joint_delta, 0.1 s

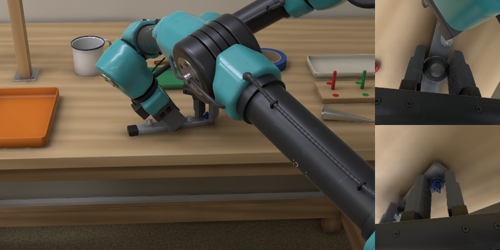R joints -19 66 70 -24 55 97, 751 -15 31, -1 -1 -100, -89 -46 1, 22. L joints -7 72 46 19 71 -105, 785 54 28, -17 -60 -78, -96 27 0, 33. Camera -192 767 746, 68 -52 -52, -61 -79 0

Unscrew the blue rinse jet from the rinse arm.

R501501497505502396478 L500500500500500500467
